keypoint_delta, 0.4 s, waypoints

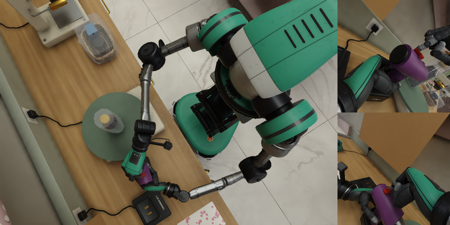R -118 925 -74, -2 89 -45, -42 -42 -81, 0, tips 21 44 80, 18 47 124, 6 44 74, -10 40 66, -22 39 60. L -122 1038 -50, -49 6 87, 87 0 49, 26, tips 16 -20 125, 23 -61 125, 4 -61 125, -12 -63 121, -27 -65 109. Camera 1150, 0 98 20, 100 0 0

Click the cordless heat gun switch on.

R500506500501500501501500501t500500500i500501501m500500500r500500500l500500500 L501500501484499491509499504t503461486i497521491m501512495r500504498l500501500
